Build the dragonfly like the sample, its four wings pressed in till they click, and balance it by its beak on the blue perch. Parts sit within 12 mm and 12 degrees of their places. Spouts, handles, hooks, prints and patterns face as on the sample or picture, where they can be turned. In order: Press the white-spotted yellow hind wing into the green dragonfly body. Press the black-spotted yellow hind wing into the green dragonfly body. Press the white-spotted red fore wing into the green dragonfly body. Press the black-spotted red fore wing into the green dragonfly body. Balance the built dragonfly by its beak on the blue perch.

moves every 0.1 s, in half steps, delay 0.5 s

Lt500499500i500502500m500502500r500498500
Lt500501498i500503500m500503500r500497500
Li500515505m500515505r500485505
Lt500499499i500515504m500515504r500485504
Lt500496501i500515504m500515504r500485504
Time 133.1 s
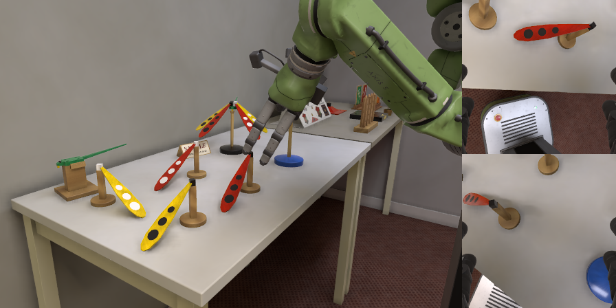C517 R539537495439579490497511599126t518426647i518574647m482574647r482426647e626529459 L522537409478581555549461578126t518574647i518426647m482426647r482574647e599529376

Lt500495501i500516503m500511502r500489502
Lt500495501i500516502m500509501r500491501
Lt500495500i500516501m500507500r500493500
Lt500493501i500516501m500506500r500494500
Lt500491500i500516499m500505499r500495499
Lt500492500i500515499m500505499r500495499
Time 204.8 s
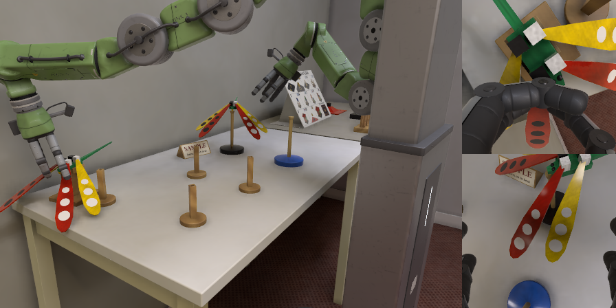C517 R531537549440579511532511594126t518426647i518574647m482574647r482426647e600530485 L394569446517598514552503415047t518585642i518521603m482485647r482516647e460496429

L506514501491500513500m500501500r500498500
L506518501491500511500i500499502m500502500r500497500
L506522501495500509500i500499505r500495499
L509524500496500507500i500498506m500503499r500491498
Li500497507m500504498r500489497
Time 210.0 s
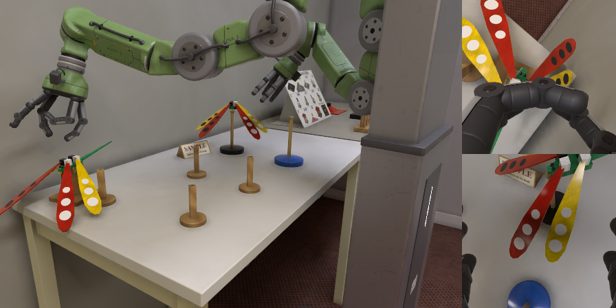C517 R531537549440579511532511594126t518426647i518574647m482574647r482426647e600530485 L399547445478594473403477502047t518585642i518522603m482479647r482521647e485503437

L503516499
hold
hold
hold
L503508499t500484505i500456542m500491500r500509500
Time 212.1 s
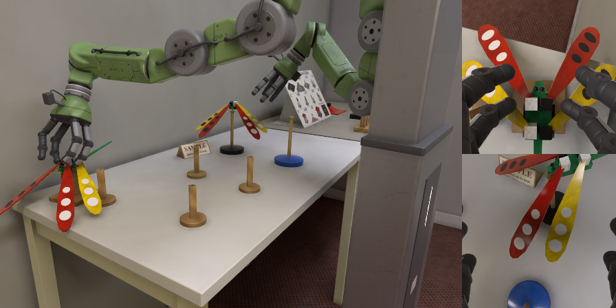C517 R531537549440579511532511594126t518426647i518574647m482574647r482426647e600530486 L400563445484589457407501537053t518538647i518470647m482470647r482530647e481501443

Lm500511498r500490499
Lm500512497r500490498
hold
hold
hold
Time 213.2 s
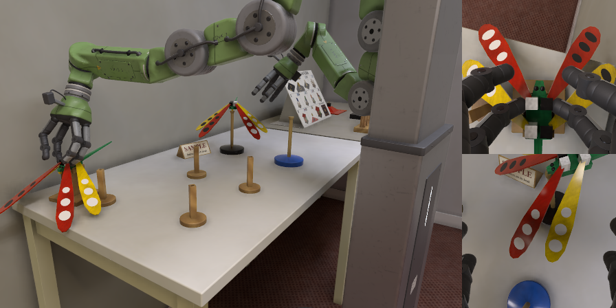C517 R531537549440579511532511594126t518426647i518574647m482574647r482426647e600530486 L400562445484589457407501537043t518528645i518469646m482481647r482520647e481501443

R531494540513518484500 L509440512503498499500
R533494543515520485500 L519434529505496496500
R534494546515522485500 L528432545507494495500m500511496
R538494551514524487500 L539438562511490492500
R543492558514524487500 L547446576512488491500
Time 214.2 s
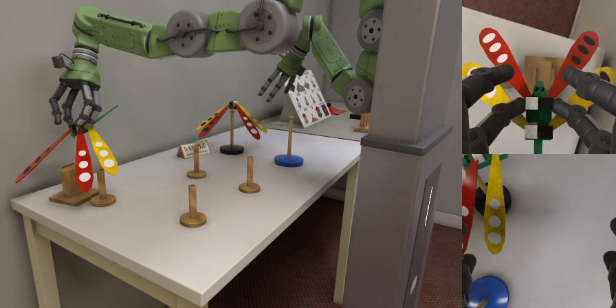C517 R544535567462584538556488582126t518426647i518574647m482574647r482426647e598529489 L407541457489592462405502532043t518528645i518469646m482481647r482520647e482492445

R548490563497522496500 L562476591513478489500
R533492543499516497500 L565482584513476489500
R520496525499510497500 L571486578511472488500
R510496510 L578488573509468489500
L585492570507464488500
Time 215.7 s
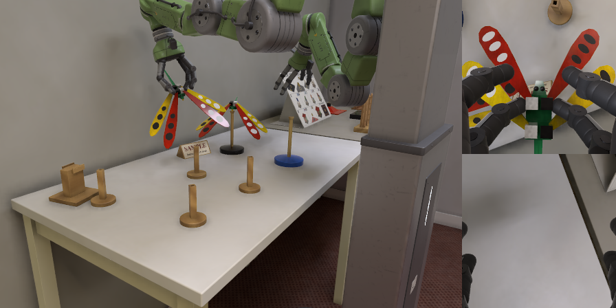C517 R565531596485585551579479557126t518426647i518574647m482574647r482426647e590528508 L462528519529596494411525463043t518528645i518469646m482482647r482520647e493479464

L610494504483452486500
L611494502481450485500
L611494497481452485500m500510497
L611492493478454486500
L610490487478454486500
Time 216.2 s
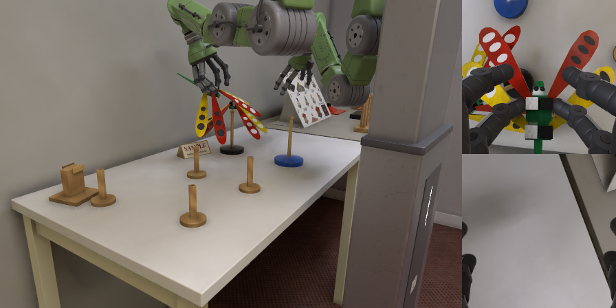C517 R565531596485585551579479557126t518426647i518574647m482574647r482426647e590528508 L493527529541591502441528425043t518528645i518469646m482482647r482520647e504485463

L606490486478456486500e533542477
Re498502504 L595498486480460487500e527540481
Re499498502 L580510487482466488500e522542485
L559526489487476491500
L538538493492486493500
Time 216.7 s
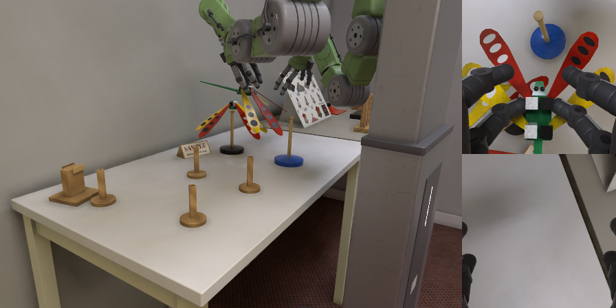C517 R565531596485585551579479557126t518426647i518574647m482574647r482426647e590528508 L520526529549587506478519404043t518528645i518469646m482481647r482520647e515495457

L518544496496492495500
L506542497
L500532496
L499520497
L499510497
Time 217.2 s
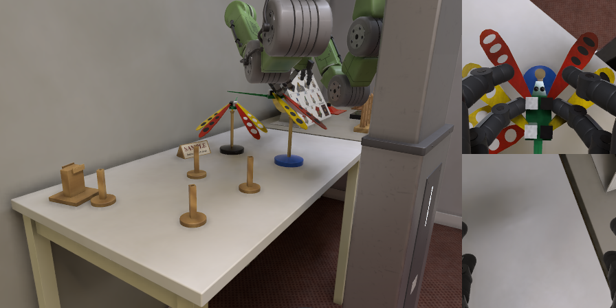C517 R565531596485585551579479557126t518426647i518574647m482574647r482426647e590528508 L543527527555583508512502401043t518528645i518469646m482481647r482520647e522506452

hold
hold
hold
hold
hold
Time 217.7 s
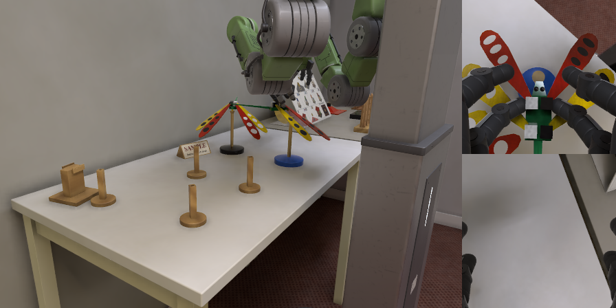C517 R565531596485585551579479557126t518426647i518574647m482574647r482426647e590528508 L546537527557582509515500401043t518528645i518469646m482481647r482520647e523512450

R500498496 L497498494
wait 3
L503502499
L507504499499500502500
L513508501
L517512502
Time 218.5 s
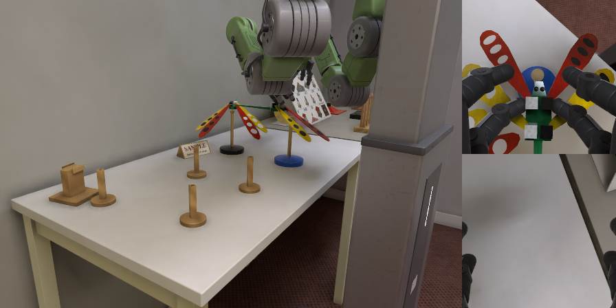C517 R565531596485585551579479557126t518426647i518574647m482574647r482426647e590528508 L545537526557582509515500401043t518528645i518469646m482481647r482520647e523513449

L515512502499500502500
L512510500
L507510499
L503508499
hold
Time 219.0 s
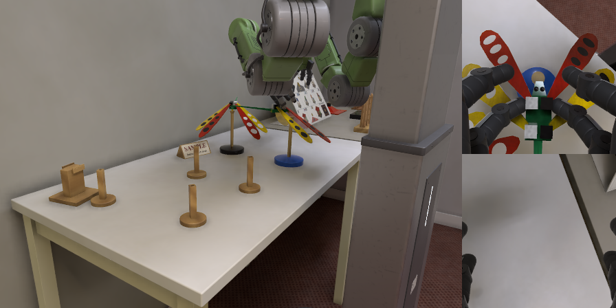C517 R565531596485585551579479557126t518426647i518574647m482574647r482426647e590528508 L547539527556582508515499401043t518528645i518469646m482481647r482520647e524513450

L500502496
hold
hold
hold
Lm500492500r500509500
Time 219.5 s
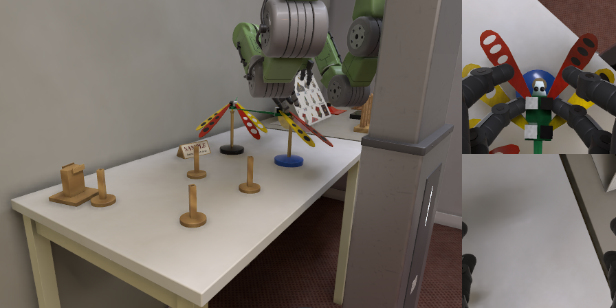C517 R565531596485585551579479557126t518426647i518574647m482574647r482426647e590528508 L549542528555583508515499401043t518528645i518469646m482481647r482520647e524514450

Lm500492499
Lm500493499r500508499
Lm500491500r500509500
Lm500491500
Lm500494500r500504500
Lm500497500
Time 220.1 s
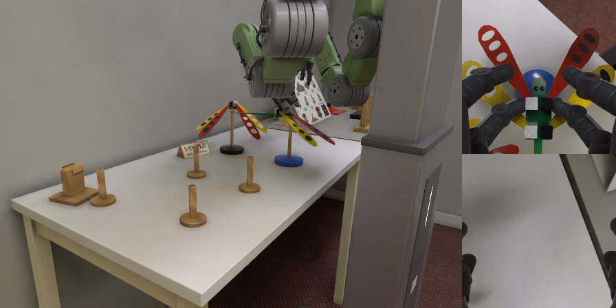C517 R565531596485585551579479557126t518426647i518574647m482574647r482426647e590528508 L549542527555583508515499401043t518528645i518469646m482481647r482521647e524514450

hold
hold
hold
hold
L499494497
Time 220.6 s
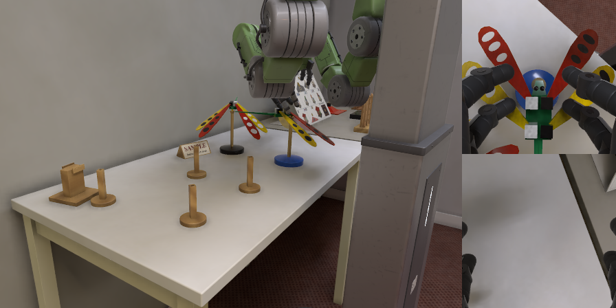C517 R565531596485585551579479557126t518426647i518574647m482574647r482426647e590528508 L549542527555583508515499401043t518528645i518469646m482468646r482532647e524514450

L499488497
L499478497
L495468497
L486454497
L476444494
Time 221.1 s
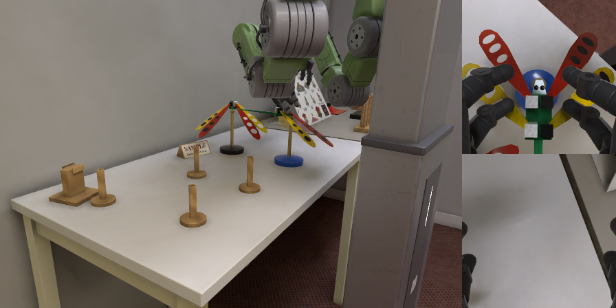C517 R565531596485585551579479557126t518426647i518574647m482574647r482426647e590528508 L549542527555583508515499401043t518528645i518469646m482468646r482533647e524514450

L465436492
L464436491
L470448492
L481466494
L491484495
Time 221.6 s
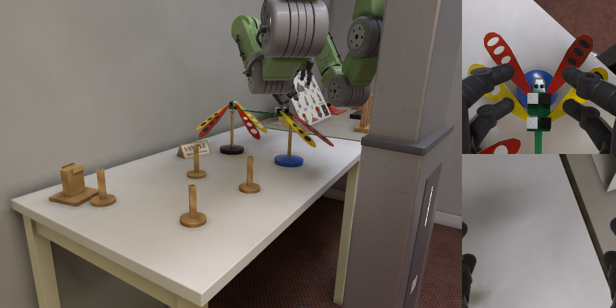C517 R565531596485585551579479557126t518426647i518574647m482574647r482426647e590528508 L548535527555583508515499401043t518528645i518469646m482468646r482533647e524512451

hold
hold
hold
hold
L499498497
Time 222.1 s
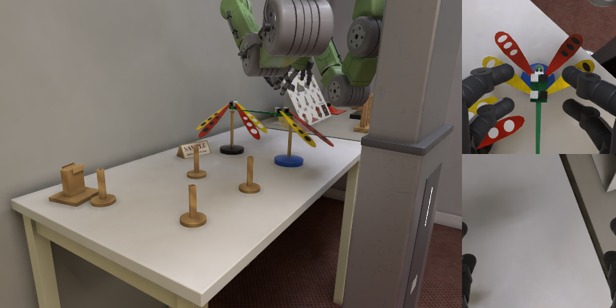C517 R565531596485585551579479557126t518426647i518574647m482574647r482426647e590528508 L540521526555583508516499401043t518528645i518469646m482468646r482533647e521502453

hold
hold
hold
hold
hold
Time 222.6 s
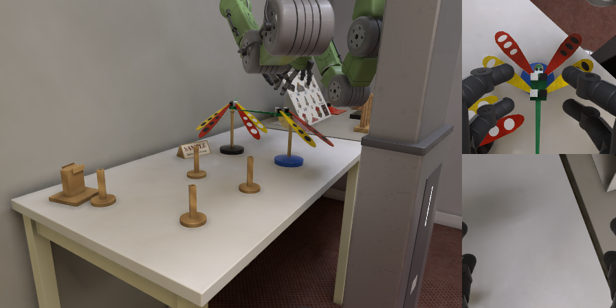C517 R565531596485585551579479557126t518426647i518574647m482574647r482426647e590528508 L540521526555583508515499401043t518528645i518469646m482468646r482533647e521501453

hold
hold
hold
hold
hold
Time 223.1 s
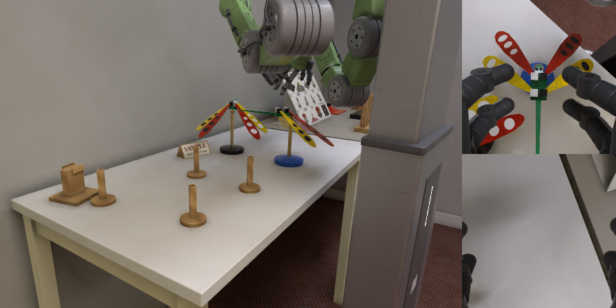C517 R565531596485585551579479557126t518426647i518574647m482574647r482426647e590528508 L540521526555583508515499401043t518528645i518469646m482468646r482533647e521501453

done
